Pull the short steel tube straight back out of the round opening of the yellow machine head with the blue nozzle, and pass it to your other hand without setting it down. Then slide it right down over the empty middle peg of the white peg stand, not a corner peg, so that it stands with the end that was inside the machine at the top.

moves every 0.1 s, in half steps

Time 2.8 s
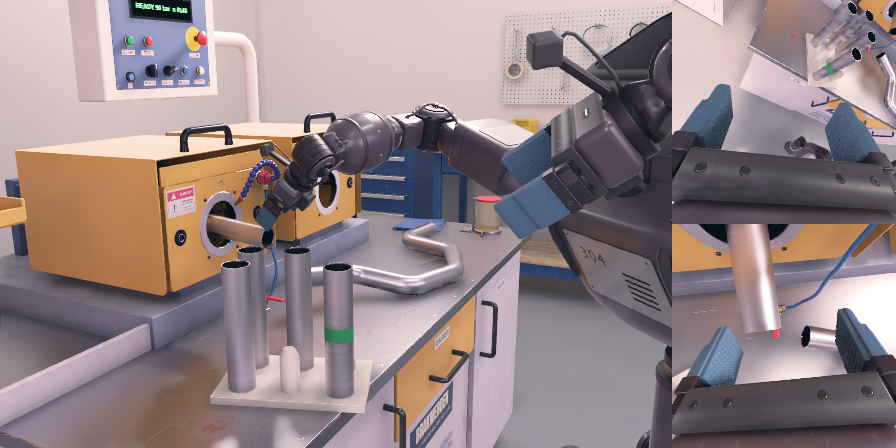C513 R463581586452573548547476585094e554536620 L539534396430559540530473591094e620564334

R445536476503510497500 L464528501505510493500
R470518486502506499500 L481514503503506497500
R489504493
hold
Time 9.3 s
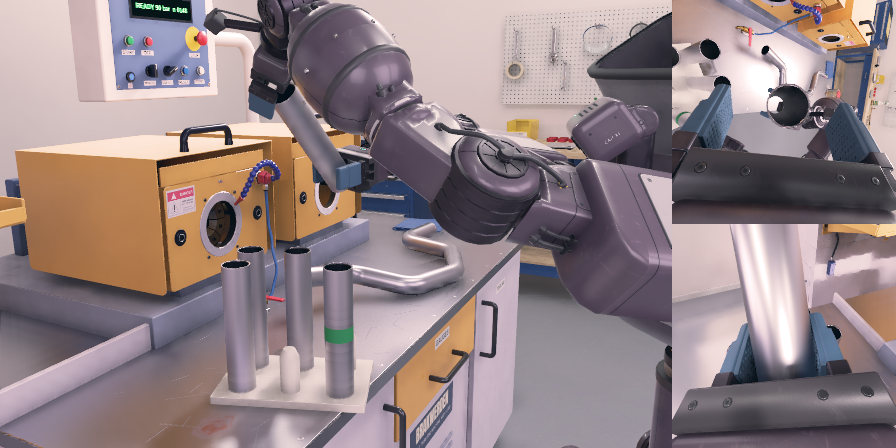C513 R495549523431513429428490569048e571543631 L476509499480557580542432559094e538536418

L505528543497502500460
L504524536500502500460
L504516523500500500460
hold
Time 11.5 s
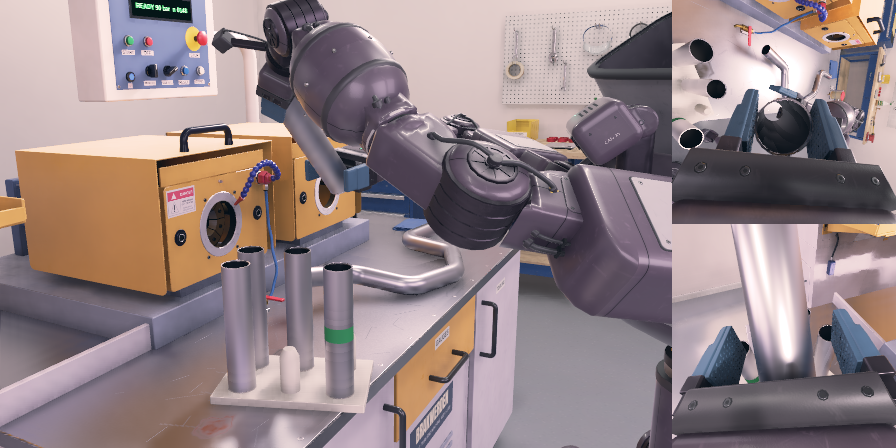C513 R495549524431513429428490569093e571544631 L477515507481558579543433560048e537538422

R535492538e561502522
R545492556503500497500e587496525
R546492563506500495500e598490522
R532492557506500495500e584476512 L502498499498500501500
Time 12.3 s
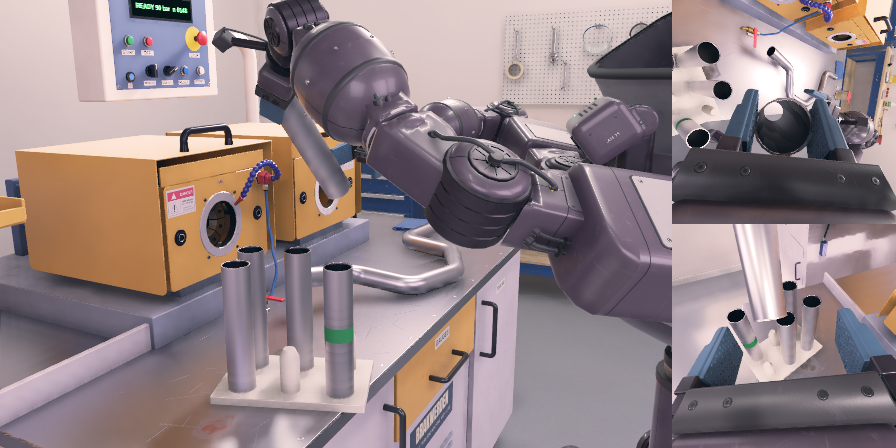C513 R507547544431523432428489569094e601536636 L476516506479561577545436563048e537538421

R512494545508500491500e532532510 L503504492483500514500
R510496536506500492500e519540510 L500508487477500519500
R506498519e507524505 L498510486474500519500
R501502504502500499500e503506500 L497510484474500519500
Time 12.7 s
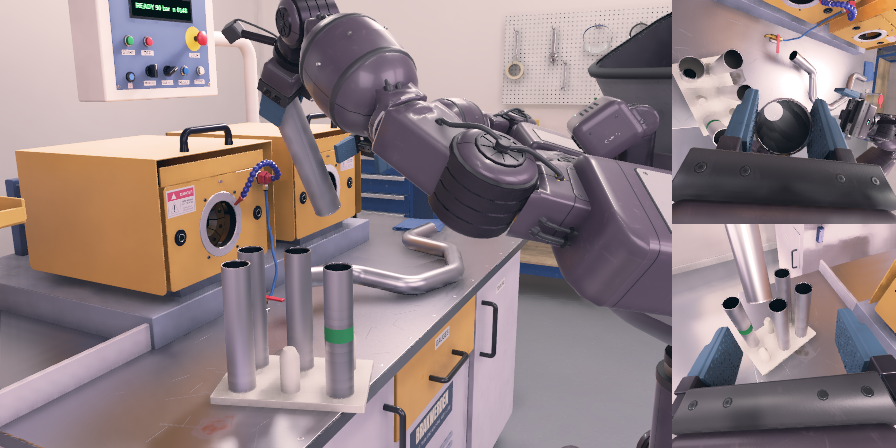C513 R509546551432529433428490569094e606541638 L477517504470569566552454572048e538534420

R499500498 L497508484476500521500
L498510486474500519500
L500506484474500519500
L500506484476500521500
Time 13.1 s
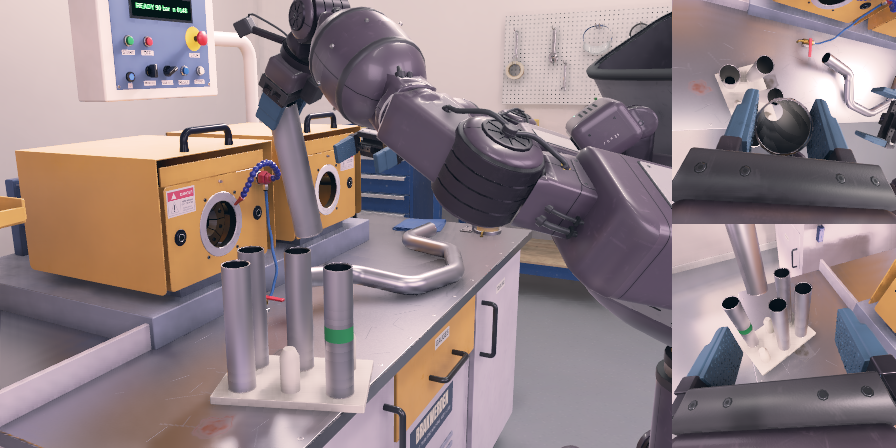C513 R509546551432529433428490569094e606541638 L476520501459575551557478579048e539531418

L500508484476502521500
L497508487477502517500
L498504491483500511500
L500500494491500508500
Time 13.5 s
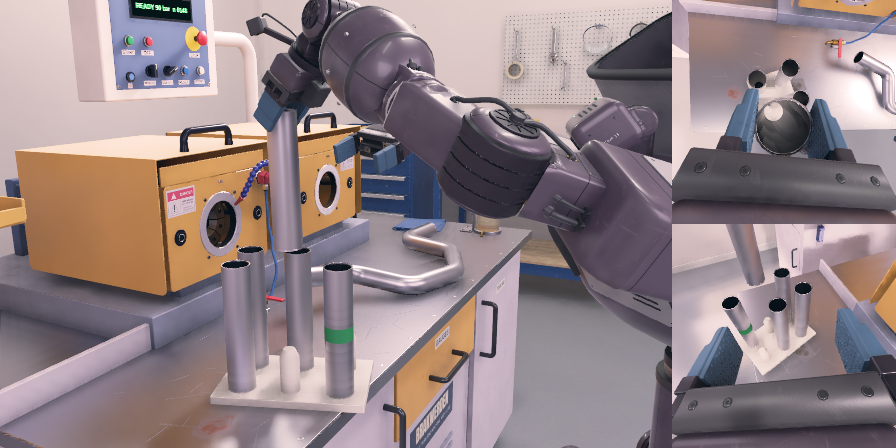C513 R508546551432529433428490569094e606541638 L475522498449577539559498581048e540528416

L502498496495500504500
hold
hold
hold
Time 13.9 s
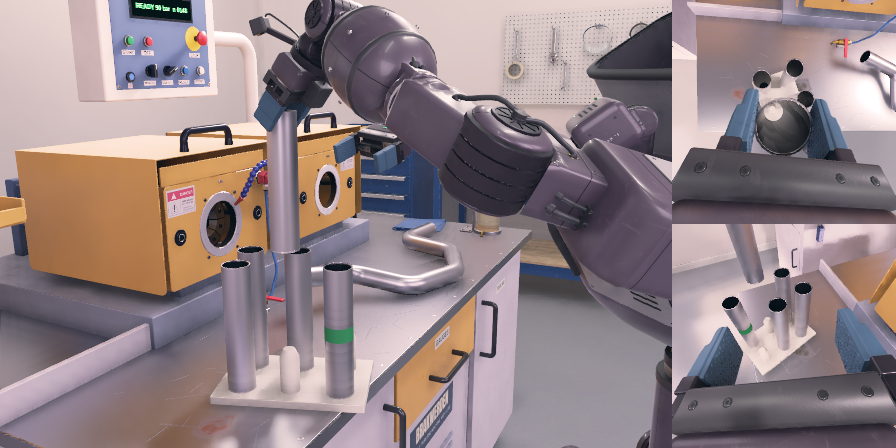C513 R508546551432529433428490569094e606541638 L475522497448576538559501581048e541528416

hold
hold
L503496500
hold
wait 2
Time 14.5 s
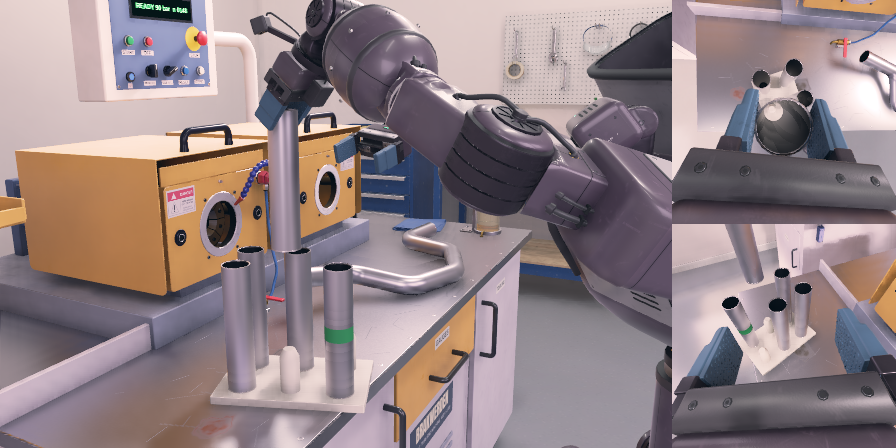C513 R509546551432529433428490569094e606541638 L476521497448576538559501581048e541528416

hold
L500516500
L502538499e492530488
L500562497
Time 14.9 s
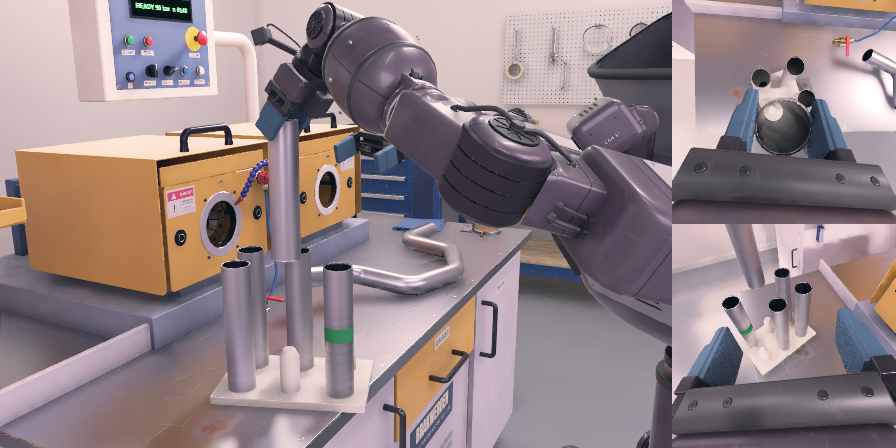C513 R509546551432529433428490569094e606541638 L476527497447576538559501581048e540531415

L499578498
L500588500
L503590500
L503590500502500499500
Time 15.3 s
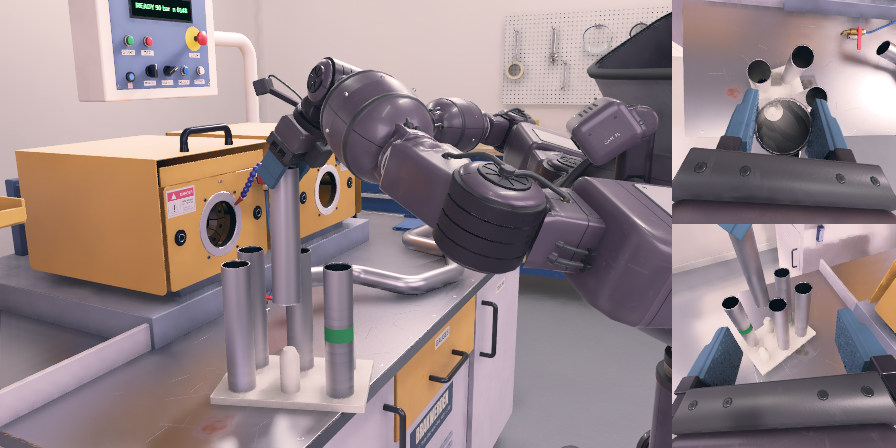C513 R509546551432529433428490569094e606541638 L475546497447576538559501581048e538542410

L502588499
L502580499
L502568499
L503558500
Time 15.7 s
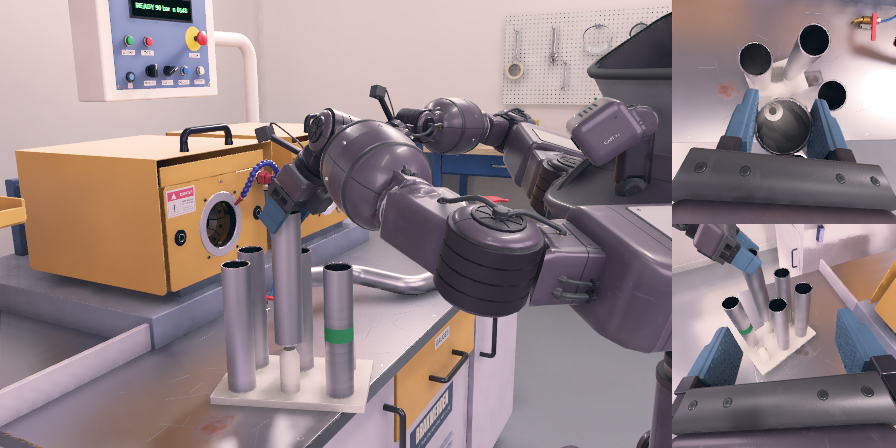C513 R509546551432529433428490569094e606541638 L475563497447576538559500581048e537552406

L503552500
L503550500
L503548500
L502546499
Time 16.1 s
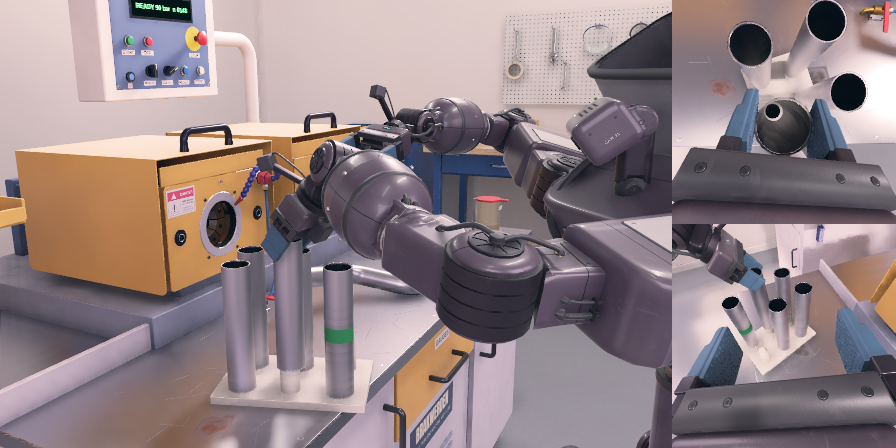C513 R509546551432529433428490569094e606541638 L475574497447576538559500581048e537559405

L500542500
L500540500
L503536500
L503528500
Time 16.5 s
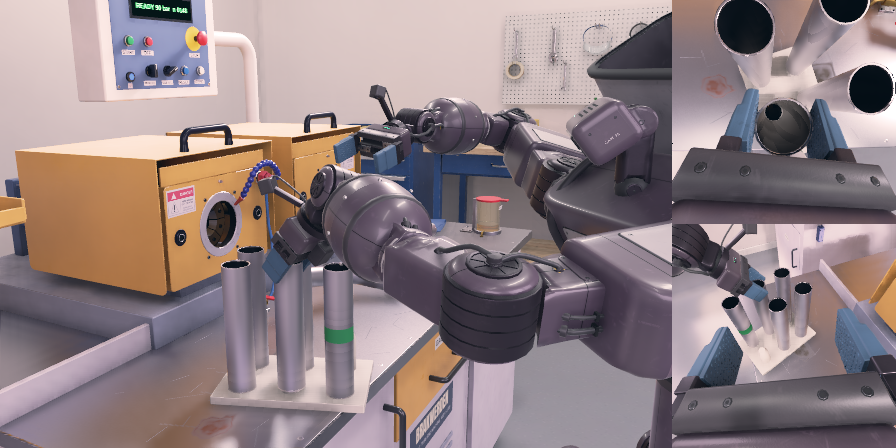C513 R509546551432529433428490569094e606541638 L475583497448576538559500581048e538564404

L502520499
L500508500
hold
hold
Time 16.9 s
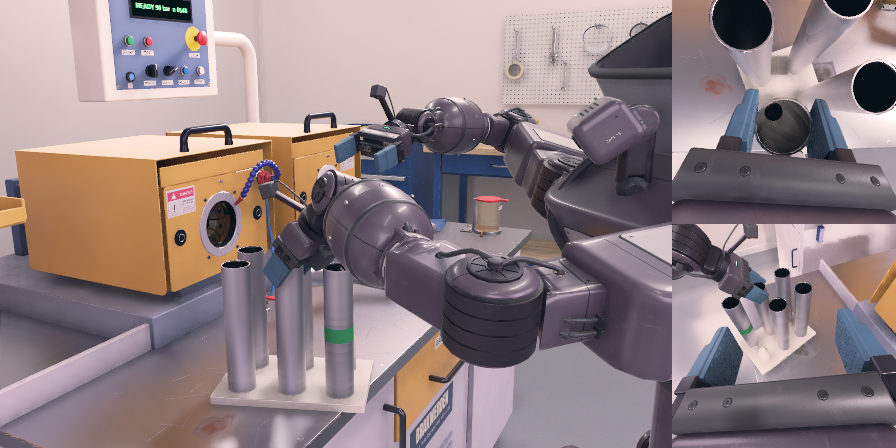C513 R509546551432529433428490569094e606541638 L475583497447576538559500581048e538565404

L499506498500500500518
hold
hold
hold
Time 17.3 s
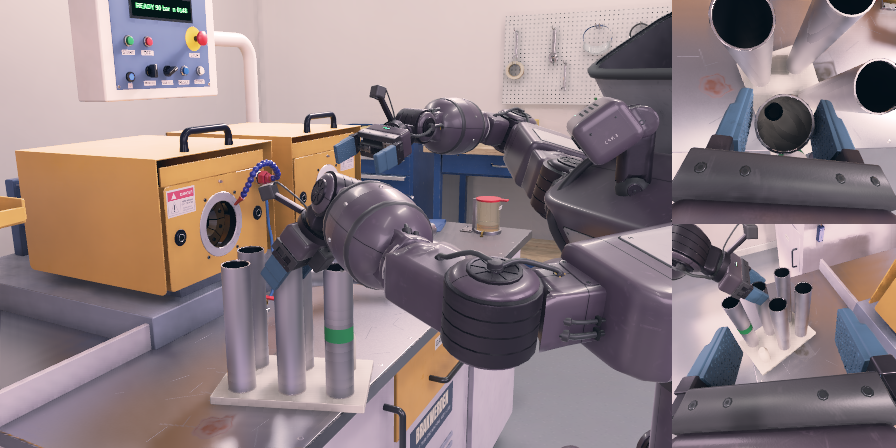C513 R508546551432529433428490569094e606541638 L475584497447576538559500581064e538566404

L500502500
hold
L500498500
L502486499
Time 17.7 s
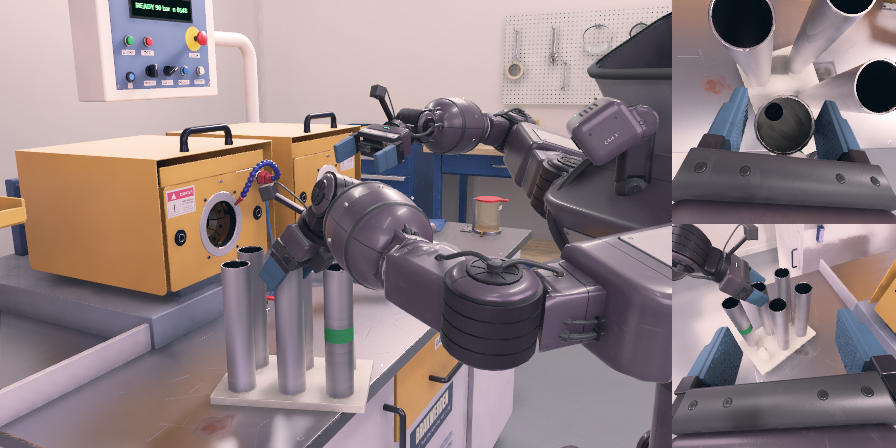C513 R509546551432529433428490569094e606541638 L475584497447576538559500581066e538566404

L505466496
L508444494
L512428492500500500528
L518418487
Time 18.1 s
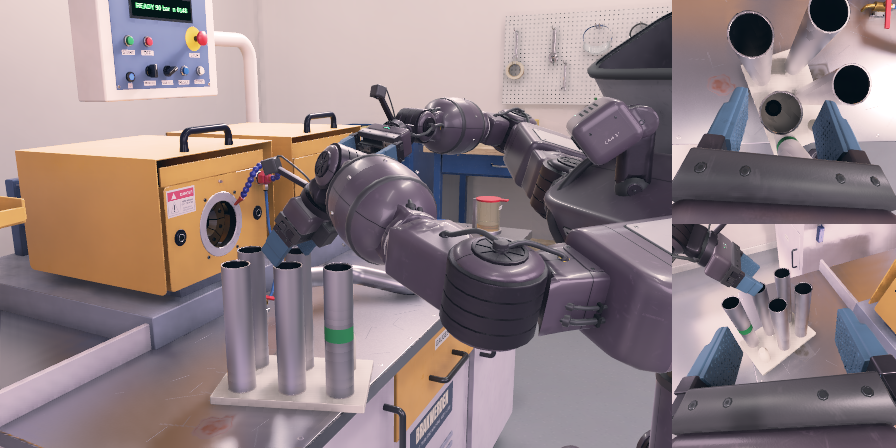C513 R509546551432529433428490569094e606541638 L477571496447576538559500581066e538560403

L523414483
L529414478
L532418476
L527434479
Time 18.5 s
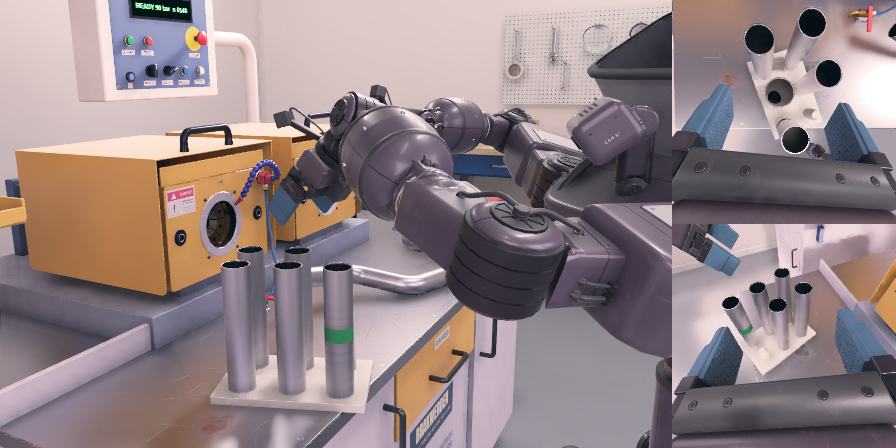C513 R509546551432529433428490569094e606541638 L484554491447576538559500581094e540550399

L520454486
L510476494
L503492497
hold
hold
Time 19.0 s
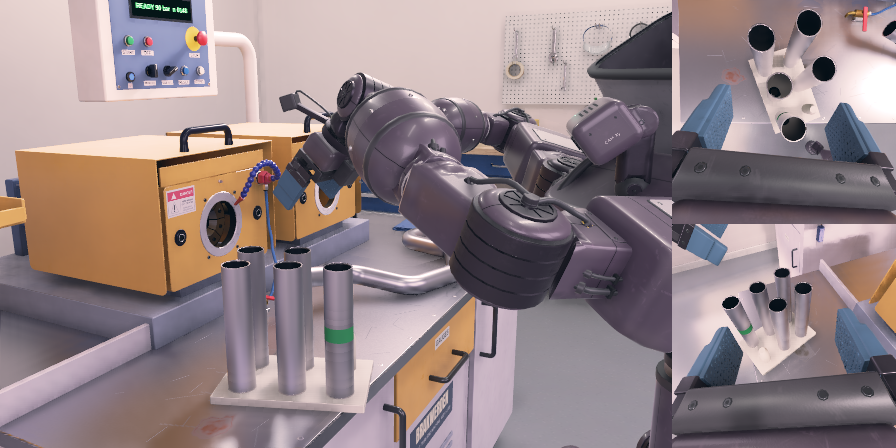C513 R509546551432529433428490569094e606541638 L486549490447576538559500581094e540547398

hold
hold
hold
L498502501
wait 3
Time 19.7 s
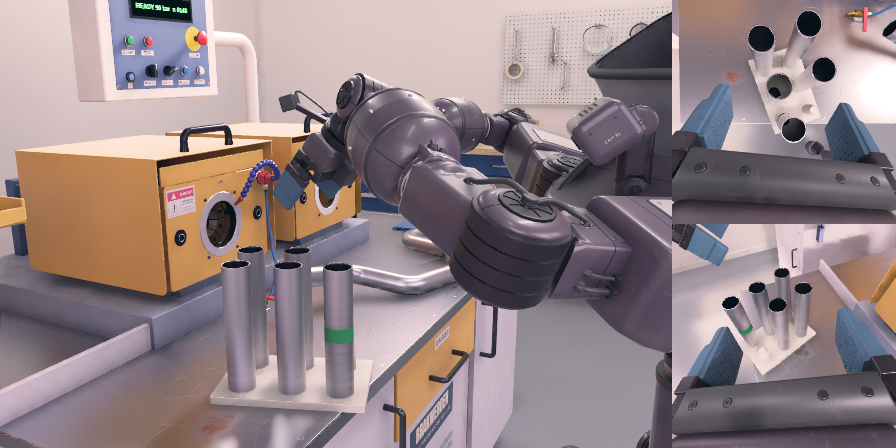C513 R509546551432529433428490569094e606541638 L485549490447576538559500581094e540547398

hold
hold
hold
hold
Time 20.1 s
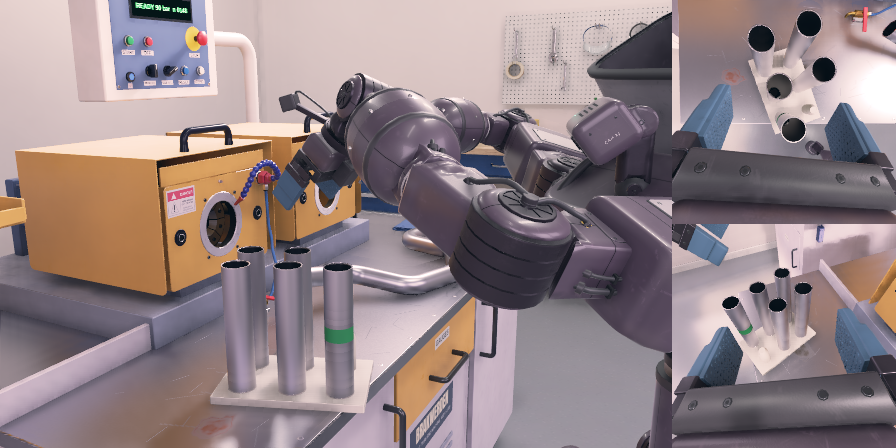C513 R509546551432529433428490569094e606541638 L485549490447576538559500581094e540547398

hold
hold
hold
hold
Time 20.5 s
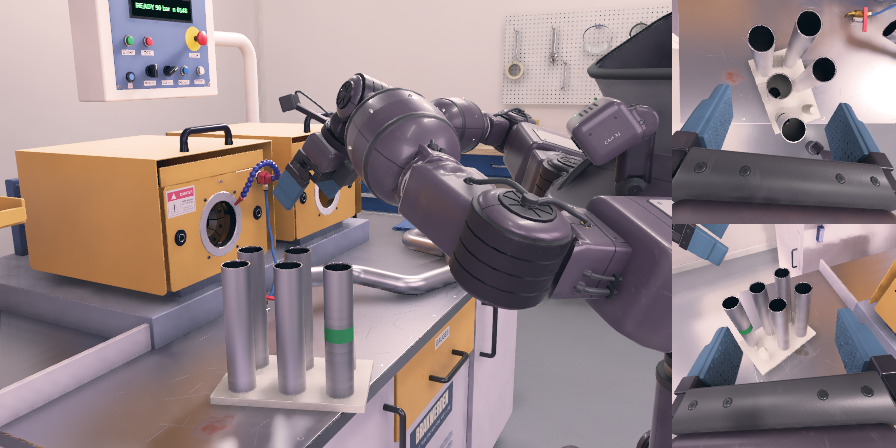C513 R509546551432529433428490569094e606541638 L486549490447576538559500581094e540547398

done
